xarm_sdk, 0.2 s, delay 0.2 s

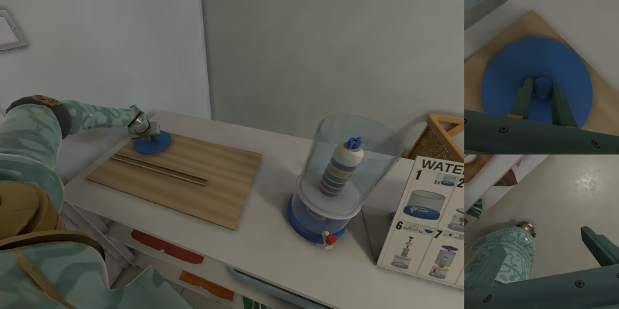R 296 -386 736, 0 0 -100, -13 -99 0, 110. L 483 741 818, 37 43 -82, 77 -64 0, 26. Base. Head 36 42. Camera 151 49 1336, 60 44 -67, 59 -81 0
right.set_servo_cartesian([296.4, -385.8, 736.4, 179.8, 0.2, -7.7])
right.set_gripper_position(850)
left.set_servo_cartesian([482.6, 741.0, 818.1, 179.8, -34.6, 50.2])
left.set_gripper_position(200)
base.move(0.0, 0.0, 0.0)
head.move(36.2, 42.3)

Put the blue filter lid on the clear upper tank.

right.set_servo_cartesian([296.5, -385.9, 736.3, 179.8, 0.2, -7.7])
left.set_servo_cartesian([483.6, 735.4, 845.4, 179.8, -34.6, 49.7])
left.set_gripper_position(10)
head.move(36.1, 42.4)
